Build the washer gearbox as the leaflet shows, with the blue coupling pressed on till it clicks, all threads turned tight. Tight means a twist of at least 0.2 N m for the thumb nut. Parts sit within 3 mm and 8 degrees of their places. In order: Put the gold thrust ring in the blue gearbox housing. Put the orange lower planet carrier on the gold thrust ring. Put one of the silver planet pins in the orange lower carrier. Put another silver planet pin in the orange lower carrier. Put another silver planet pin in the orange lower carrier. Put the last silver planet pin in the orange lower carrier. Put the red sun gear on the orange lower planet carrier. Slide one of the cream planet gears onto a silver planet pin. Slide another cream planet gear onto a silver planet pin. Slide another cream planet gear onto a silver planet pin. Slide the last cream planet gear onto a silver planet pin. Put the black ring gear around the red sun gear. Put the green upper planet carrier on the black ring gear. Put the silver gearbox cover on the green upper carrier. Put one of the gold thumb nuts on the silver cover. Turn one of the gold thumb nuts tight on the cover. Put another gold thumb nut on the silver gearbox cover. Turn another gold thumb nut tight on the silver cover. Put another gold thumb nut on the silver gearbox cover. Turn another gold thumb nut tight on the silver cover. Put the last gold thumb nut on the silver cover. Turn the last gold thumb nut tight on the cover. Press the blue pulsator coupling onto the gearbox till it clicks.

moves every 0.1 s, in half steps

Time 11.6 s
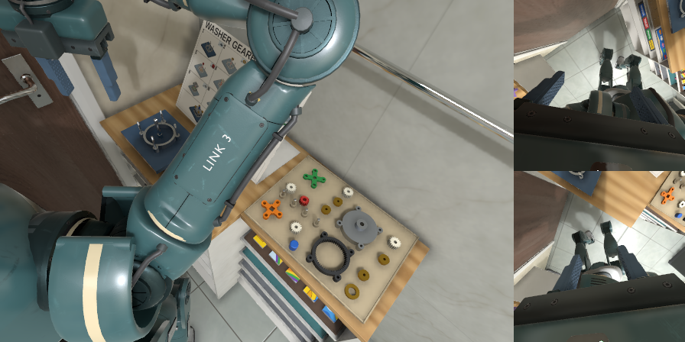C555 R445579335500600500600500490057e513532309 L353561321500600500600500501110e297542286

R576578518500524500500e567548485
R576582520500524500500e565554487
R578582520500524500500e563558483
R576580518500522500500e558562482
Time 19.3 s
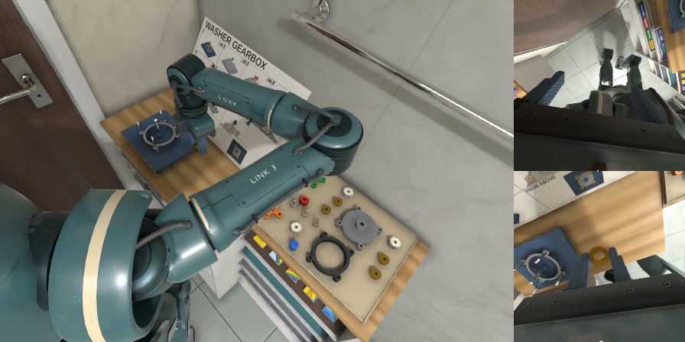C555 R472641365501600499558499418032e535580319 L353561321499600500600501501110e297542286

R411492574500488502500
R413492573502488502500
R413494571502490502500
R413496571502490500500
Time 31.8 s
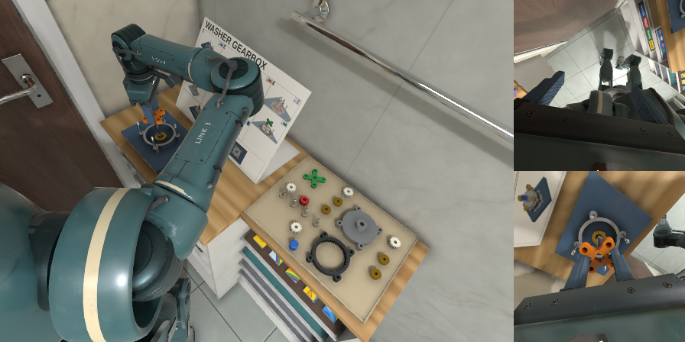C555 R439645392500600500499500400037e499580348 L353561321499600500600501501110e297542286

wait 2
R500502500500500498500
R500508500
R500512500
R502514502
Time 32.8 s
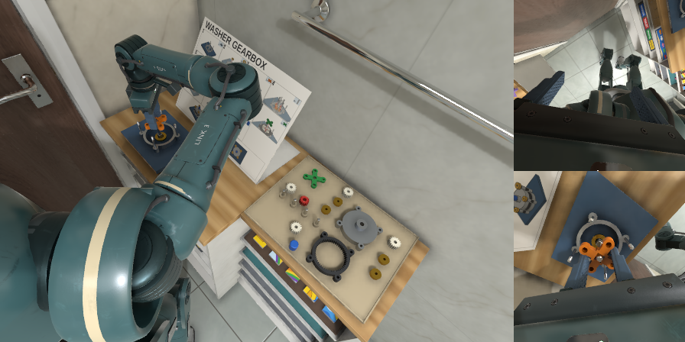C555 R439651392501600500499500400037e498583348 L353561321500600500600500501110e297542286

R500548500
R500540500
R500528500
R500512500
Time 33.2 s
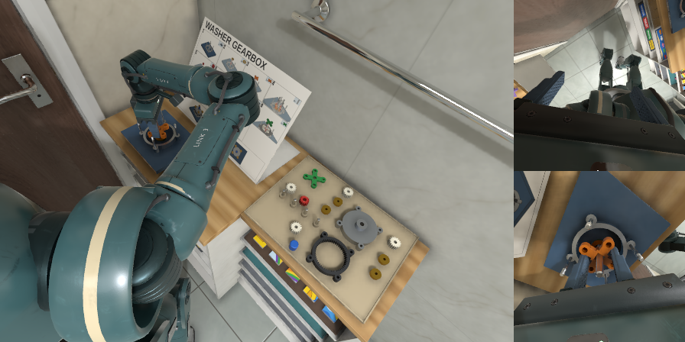C555 R439661393501600500499500400037e497587349 L353561321499600500600501501110e297542286

hold
R500500500
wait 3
R500502500
R500506500
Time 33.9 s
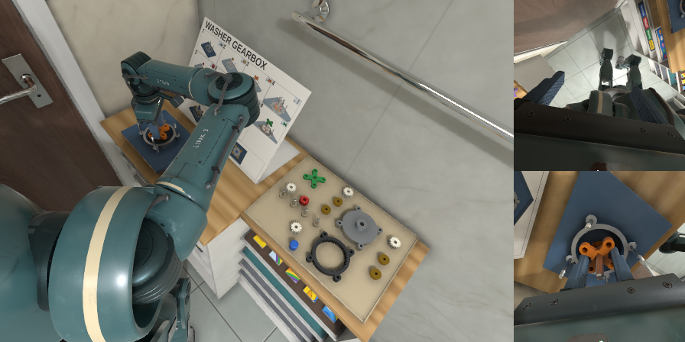C555 R439661393501600500499500400037e497588349 L353561321499600500600501501110e297542286

R500510500
R500512500
R500512500
R500512500
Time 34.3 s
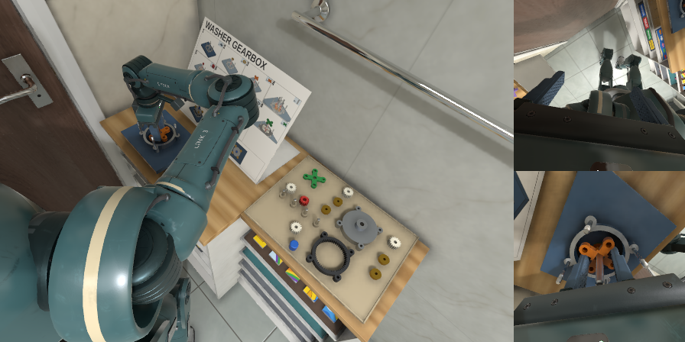C555 R439664392501600500499500400037e497589349 L353561321499600500600501501110e297542286

R500512500
hold
hold
hold
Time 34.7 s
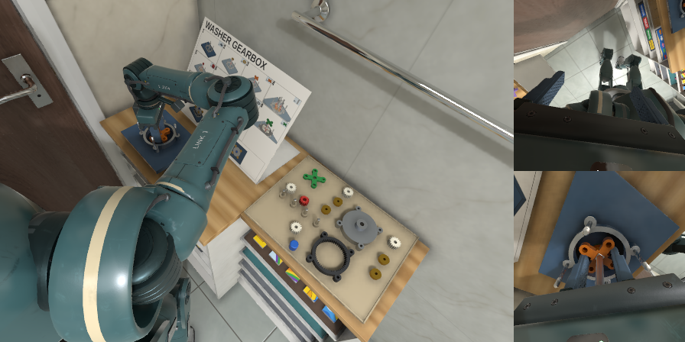C555 R439665392501600500499500400037e497590349 L353561321499600500600501501110e297542286

R500500500500500500510
R500500500500500500508
hold
hold
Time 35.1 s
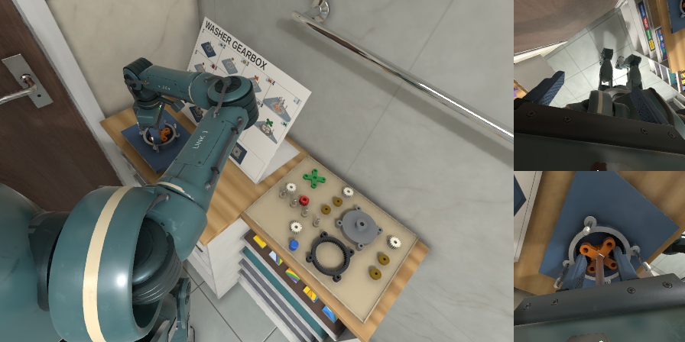C555 R439665393501600500499500400045e497590349 L353561321499600500600501501110e297542286

R500494500
R500486500e498486500
R500466500
R500446498
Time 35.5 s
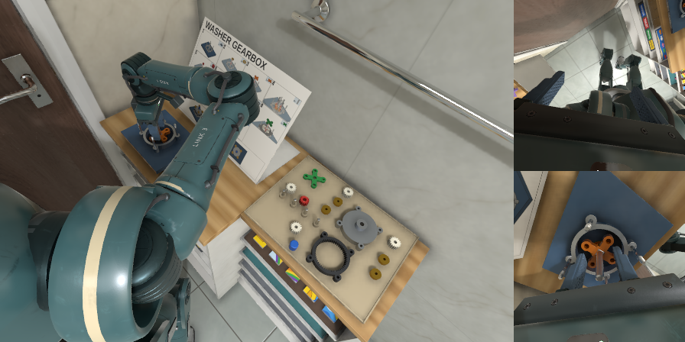C555 R439660392501600500499500400045e497587349 L353561321499600500600501501110e297541286

R500428498
R500416500
R515420490500498500475
R541440474498492500500
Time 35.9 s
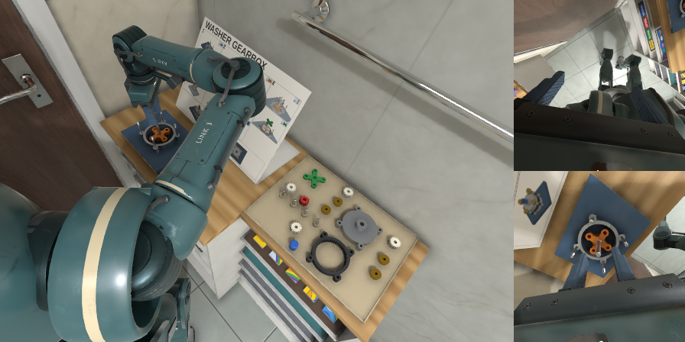C555 R441644391501600501500501400035e500579347 L353561321500600500600500501110e297542286

R568466457498486500500
R585488447500484500500
R591502442500482500500
R594508440500482498500e586500435
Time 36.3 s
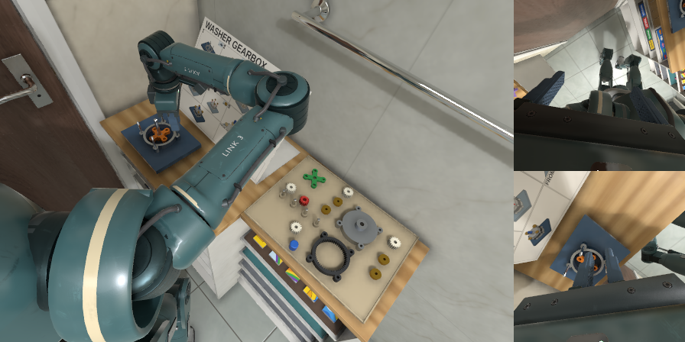C555 R457641381501600501511501401020e517578337 L353561321500600500600500501110e297542286

R594508440498482498500
R592508440498482500500
R592512440498482500500
R592512440500482500500
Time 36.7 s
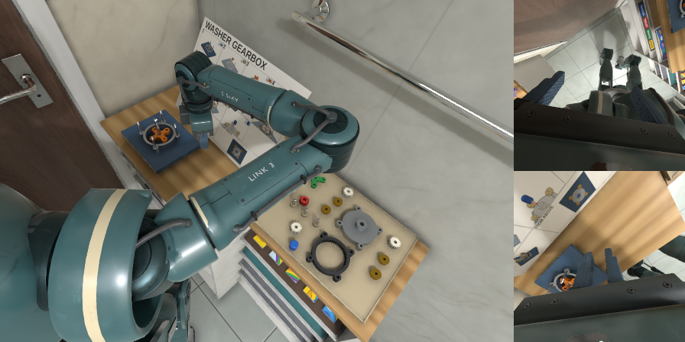C555 R479643367501600500525500403020e534580321 L353561321500600500600500501110e297541286

R594512440500482500500
R594510440500482500500
R594510440498482498500
R592512440498482498500
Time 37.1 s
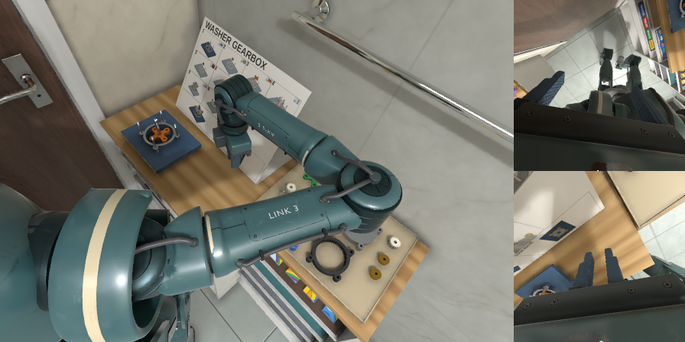C555 R499646354501600500538500408020e545585299 L353561321500600500600500501110e297541286

R594512440500482500500
R592512440500482500500
R592512440498482500500
R594512440498480498500e495534398
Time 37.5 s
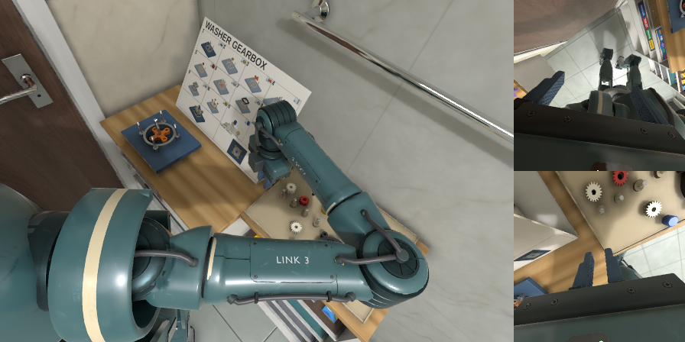C555 R519648341500600500550500414020e549591275 L353561321500600500600500501110e297541286

R595510442500480498500e490532405
R595512442500482500500e485526411
R595512446500482500500e482516427
R598512454500482500500e484512441
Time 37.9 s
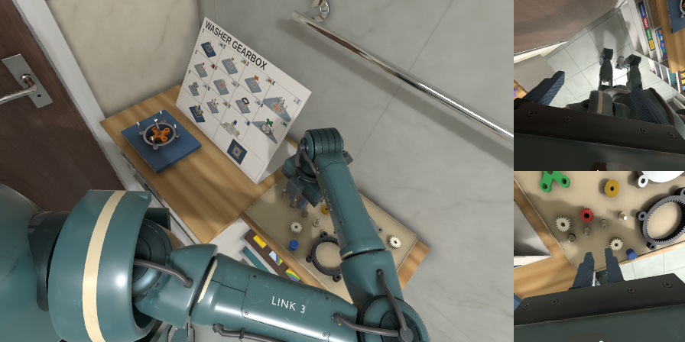C555 R539650329500600501562501421020e546596256 L353561321500600500600500501110e297542286

R589518467500484498500e488508465
R570530479498486498500e494504483
R543534491
R522532496500496500500
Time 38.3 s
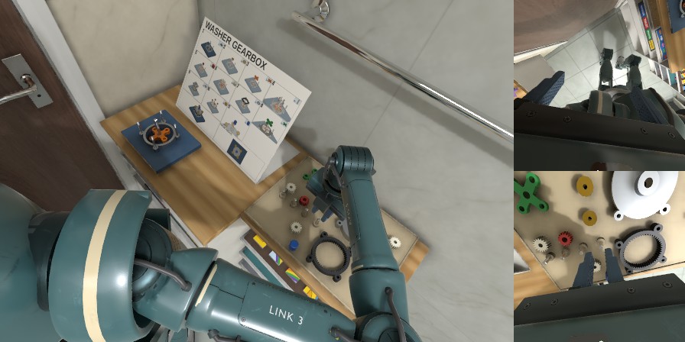C555 R553657325500600500568500426020e544597251 L353561321499600500600501501110e297542286

R506520499
hold
hold
hold
hold
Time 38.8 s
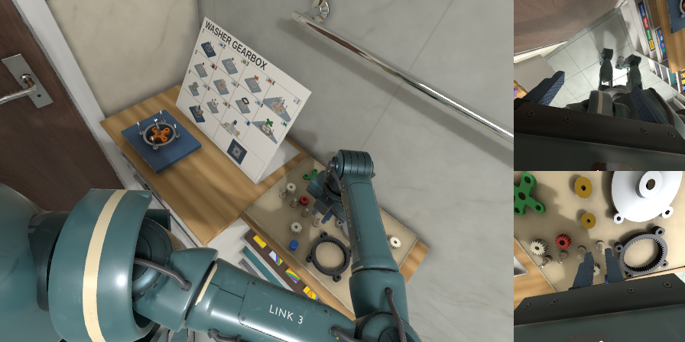C555 R553658325500600500568500427020e544597251 L353561321500600500600501501110e297542286

R500510500500500498500
R502520500
R502530500
R502534500
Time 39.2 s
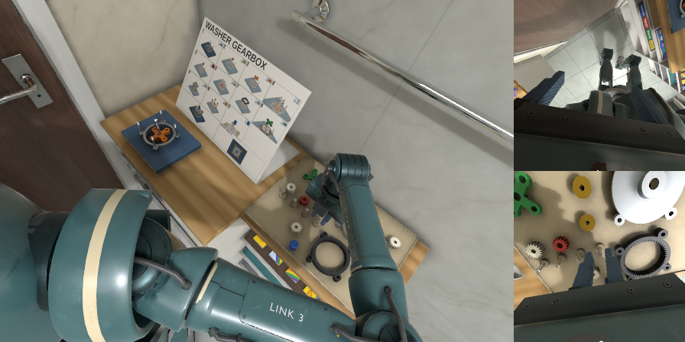C555 R553662325501600500568499427020e545597251 L353561321500600500600500501110e297542286

R500526500
R500512500
R500504500
hold
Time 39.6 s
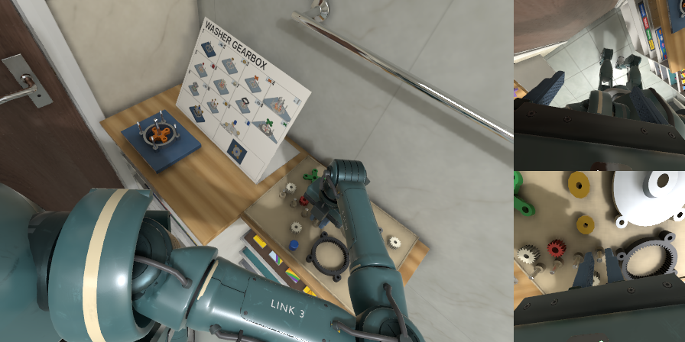C555 R553666325501600500568499427020e545596252 L353561321500600500600500501110e297542286

hold
R500500500500500500480
hold
hold
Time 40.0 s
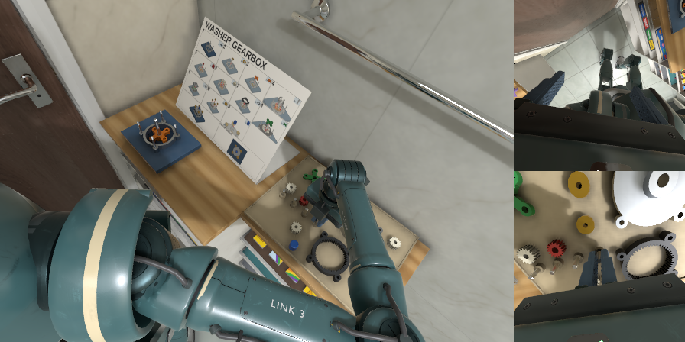C555 R553666325501600500568499427007e545596252 L353561321499600500600501501110e297542286

hold
hold
hold
R500490500e498510496
R500478500e497508494
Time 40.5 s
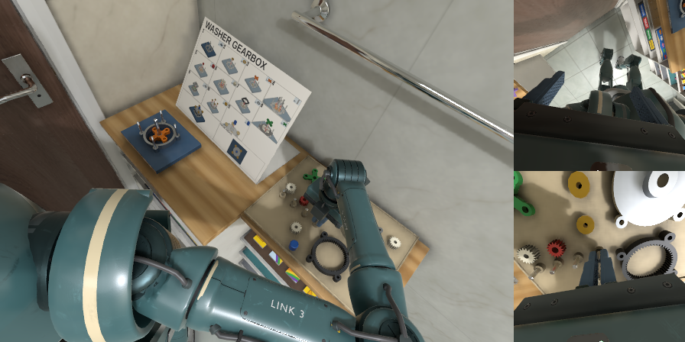C555 R553665325501600500568499427006e545597252 L353561321499600500600501501110e297541286

R500458500e497504492
R496442500
R483434508
R466440518
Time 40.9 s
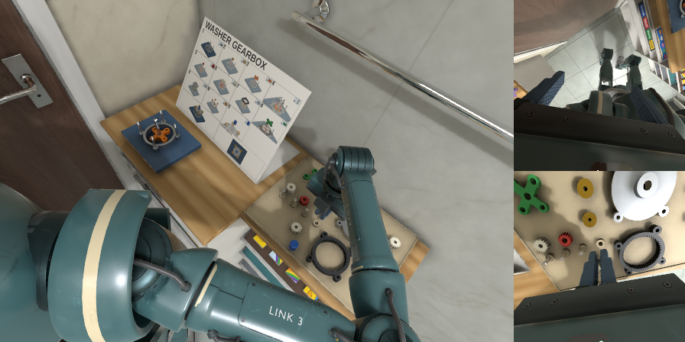C555 R552654326501600500568500427006e544597251 L353561321499600500600501501110e297541286

R439458534
R416476547e515492547
R405486552e516490559
R401486553500498500500e515484571
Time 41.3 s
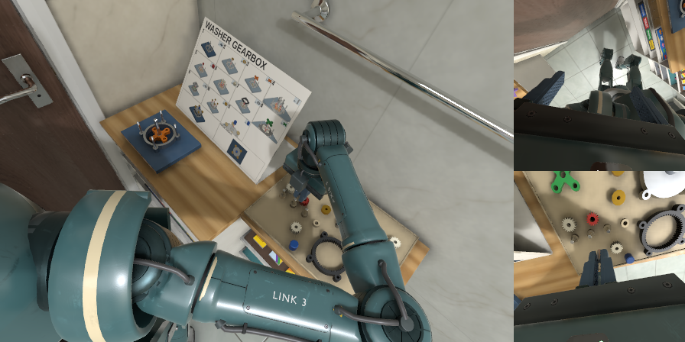C555 R538648333501600500568499427006e547595260 L353561321499600500600501501110e297542286

R401486553
R401488553
R401488555
R401488553
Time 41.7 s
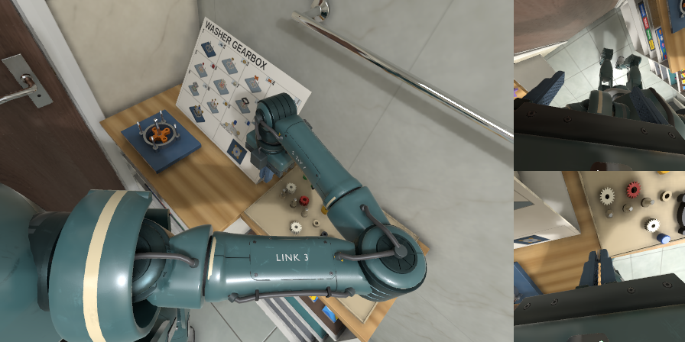C555 R515645346501600500569499427006e549590279 L353561321499600500600501501110e297542286

R401486555
R401486555e477466605
R403488552500498502500
R403486552
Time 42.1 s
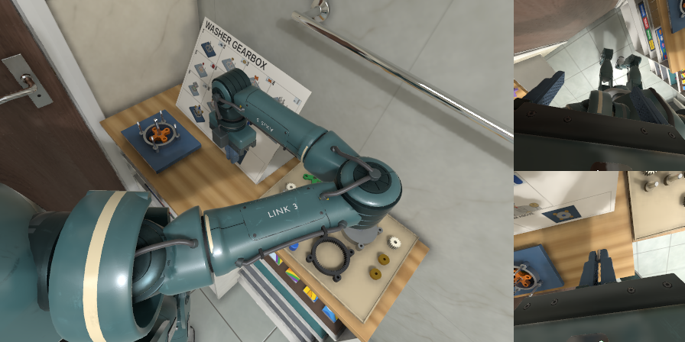C555 R494642357501600500569499428006e544583302 L353561321499600500600501501110e297542286

R401488553
R401486553
R399488553e435476591
R399488553e426474586
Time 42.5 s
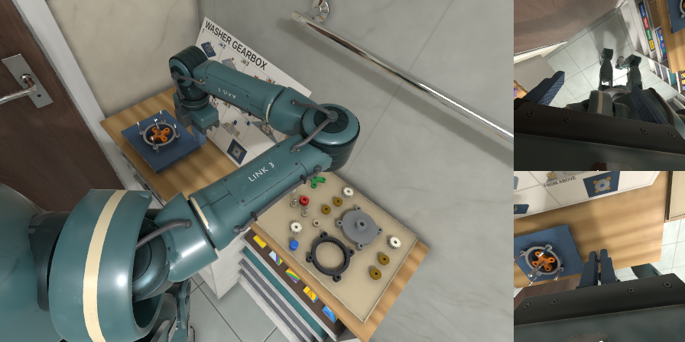C555 R472639368501600500569499428006e532578323 L353561321499600500600501501110e297542286

R401488555
R401490555
R403496552500498502500
R403500550
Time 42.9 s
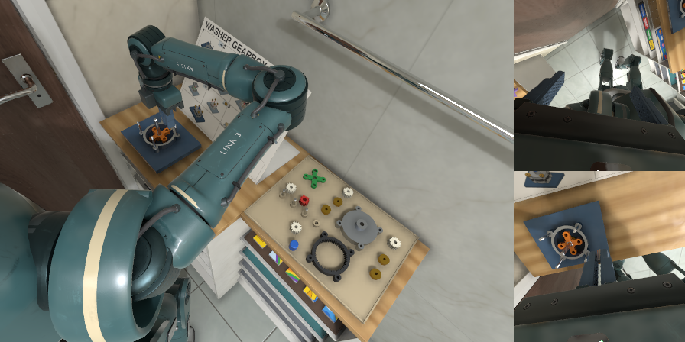C555 R451638379501600499570499428006e514576339 L353561321499600500600501501110e297542286

R410506548
R424516540
R453540527
R479562512
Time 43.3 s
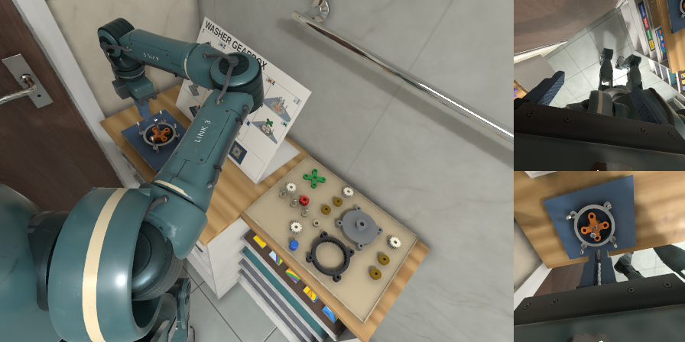C555 R435642388500600499570499429006e498578348 L353561321499600500600501501110e297542286

R496570504
R502566502
R502550500
R500532500
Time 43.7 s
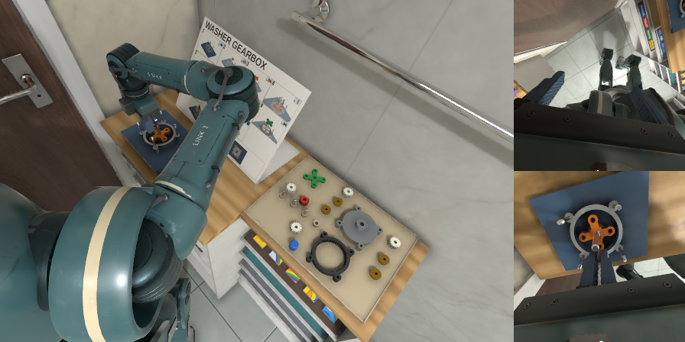C555 R435655388500600500570500429006e497585349 L353561321499600500600501501110e297542286

R500514500
hold
hold
hold
R500500498502500500500
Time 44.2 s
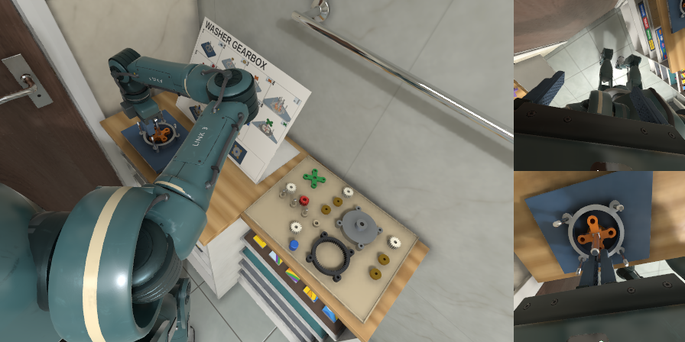C555 R435657388500600500570500429006e497586349 L353561321499600500600501501110e297542286

R500502498
R502508500e498492500
R502512500e494498503
R500512500
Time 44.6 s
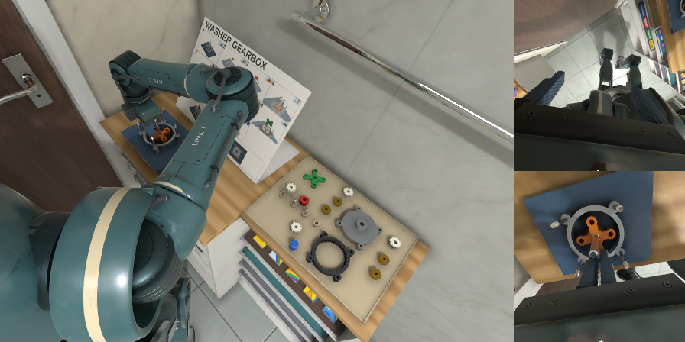C555 R435658388500600501570500429006e497585349 L353561321499600500600501501110e297542286

R498510500
R500510500
R500510500
R500508500
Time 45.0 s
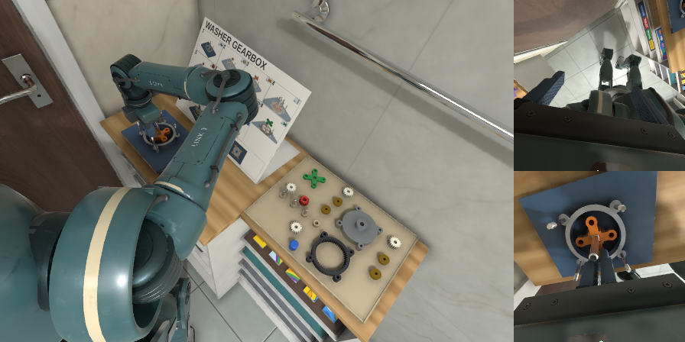C555 R435661388500600501570500429006e496587349 L353561321499600500600501501110e297542286

hold
hold
R500500500500500500510
R500500500500500500507
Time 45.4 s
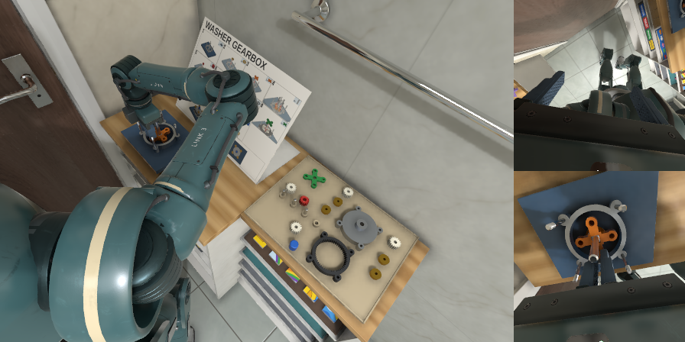C555 R435661388500600501570500429008e496587349 L353561321499600500600501501110e297542286

hold
hold
R500498500
R500490500
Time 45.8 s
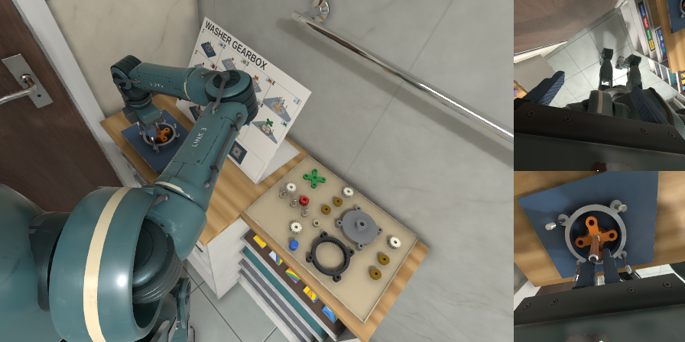C555 R435661388500600501570500429013e496587349 L353561321499600500600501501110e297542286

R500478500
R500456500
R502438498500500500507
R508424495
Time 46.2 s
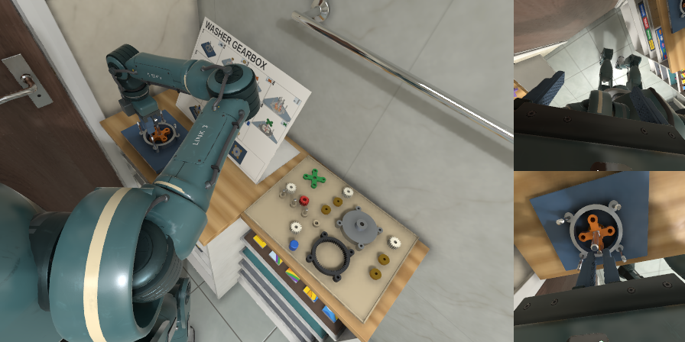C555 R435652388500600501570500429015e497583349 L353561321499600500600501501110e297542286

R517424490
R548448477
R578476462500498500500
R596496452
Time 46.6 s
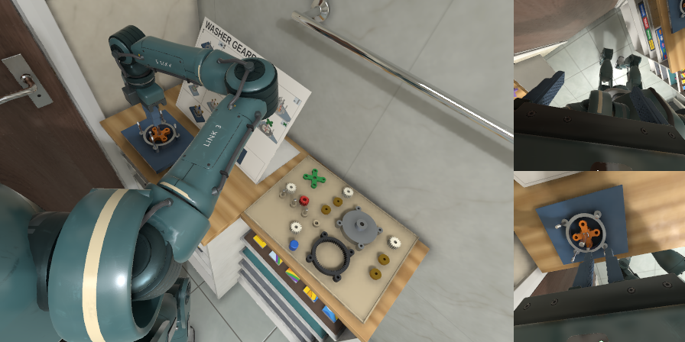C555 R444641383500600501570501429020e508577343 L353561321500600500600500501110e297542286

R600504451
R598508452e584498435
R598508452498498498500e579502429
R599510449e575510424
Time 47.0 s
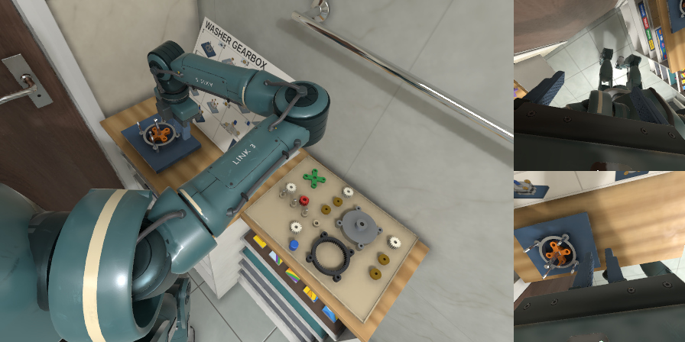C555 R465642373500600501571501430020e526578329 L353561321500600500600500501110e297542286

R597512450
R598512452500498500500
R598512452
R599514449
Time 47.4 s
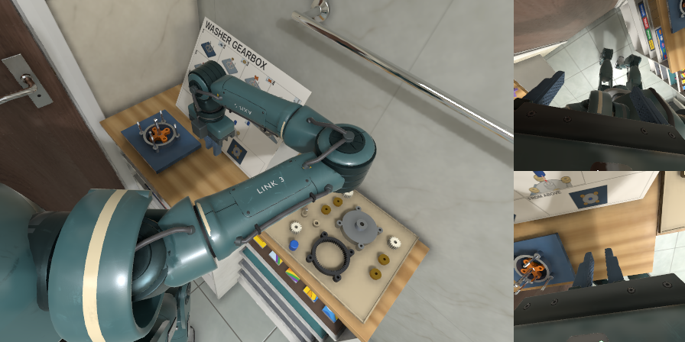C555 R486645362500600501572501430020e540582311 L353561321500600500600500501110e297542286

R599514449
R598512452498498498500
R598512452
R598512452
